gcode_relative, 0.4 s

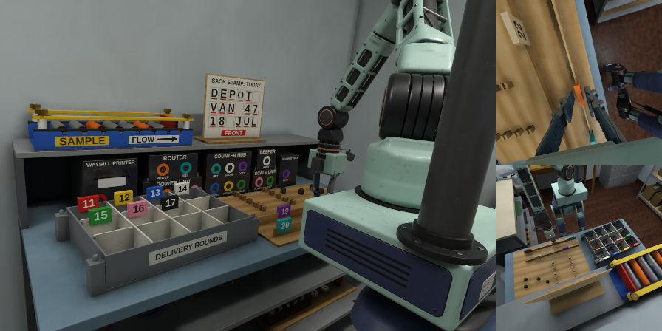R 364 -238 840, 0 0 -100, -100 2 0, 27. Base. Camera -196 522 1171, 75 -62 -23, -62 -78 9

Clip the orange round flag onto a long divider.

G91 G1 X-0.1 Y0.0 Z-5.1
